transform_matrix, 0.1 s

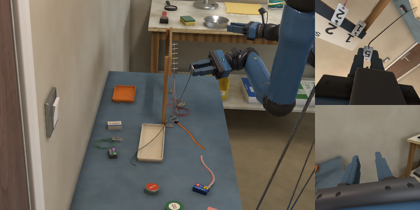R 629 -422 1008, 98 19 -6, 19 -98 0, 36. L 459 144 1030, 51 86 -7, -77 42 -49, 20. Base. Camera -421 1575 1737, 52 -72 -45, -80 -60 4
right matrix: 0.054 0.189 0.980 0.629 0.010 -0.982 0.189 -0.422 0.998 0.000 -0.055 1.008; gripper: 0.036
left matrix: 0.384 -0.769 0.512 0.459 -0.306 0.417 0.856 0.144 -0.871 -0.485 -0.075 1.030; gripper: 0.020
base: 0.000 0.000 0.000

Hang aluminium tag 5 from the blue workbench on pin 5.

right matrix: 0.054 0.190 0.980 0.630 0.010 -0.982 0.189 -0.422 0.998 0.000 -0.055 1.008
left matrix: 0.268 -0.753 0.601 0.489 -0.264 0.543 0.797 0.101 -0.927 -0.372 -0.054 1.029; gripper: 0.012
